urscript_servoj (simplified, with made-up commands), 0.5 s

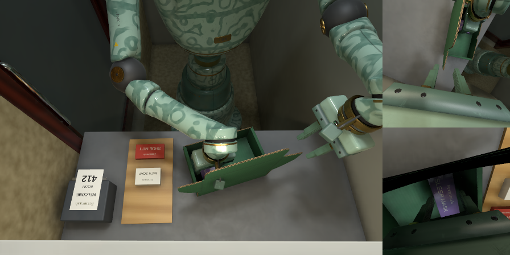R joints 54 18 -60 70 83 -114 78, 517 -157 884, 0 -9 -100, 3 -100 9, 61. L joints 71 -2 -29 52 98 -139 -4, 584 51 1090, -4 -27 -96, -100 -1 5, 35. Torso joints 415. Base. Camera 708 -246 1597, -43 9 -90, 26 96 -2
right: servoj([0.9402, 0.3117, -1.0395, 1.2257, 1.4509, -1.9939, 1.3581])
right: rq_move(113)
left: servoj([1.2373, -0.0327, -0.5116, 0.9159, 1.7071, -2.4234, -0.0661])
left: rq_move(173)
set_torso([0.415])
set_base([0.000, 0.000, 0.0000])

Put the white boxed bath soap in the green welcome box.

right: servoj([0.9820, 0.5081, -0.9879, 1.5823, 1.6330, -2.1821, 1.6488])
right: rq_move(52)
left: servoj([1.2385, -0.0332, -0.5127, 0.9184, 1.7106, -2.4270, -0.0606])
set_base([0.000, 0.000, -0.0005])
